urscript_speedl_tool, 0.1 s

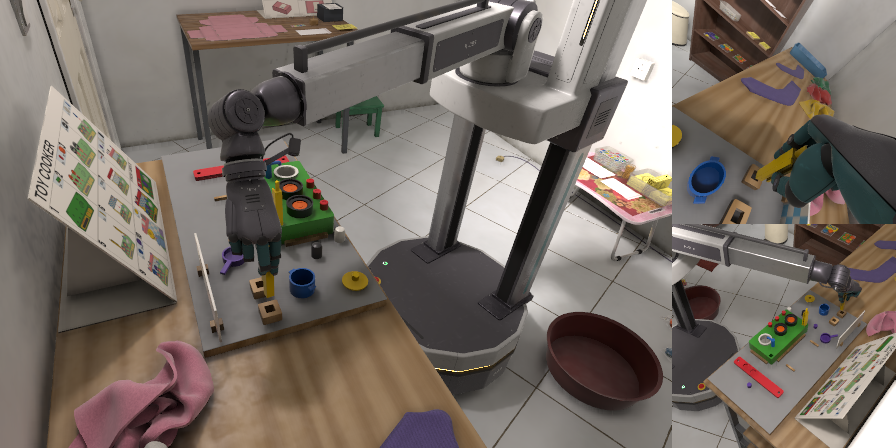R -90 500 541, -1 100 0, 31 0 -95, 13, tips 13 33 121, 23 62 123, 6 59 122, -8 28 64, -17 31 57. Base. Camera 1473, 2 61 79, 100 -4 0

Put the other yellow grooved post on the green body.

speedl(in_tool([-0.009, -0.199, -0.125, 0.02, -0.02, 1.59]), a=5)
rq_move(255)
set_thumb([0.000, 0.000, 0.000])
set_index([0.000, 0.000, 0.000])
set_middle([0.000, 0.000, 0.000])
set_ring([0.000, 0.000, 0.000])
set_little([0.000, 0.000, 0.000])
set_base([0.000, 0.000, 0.00])
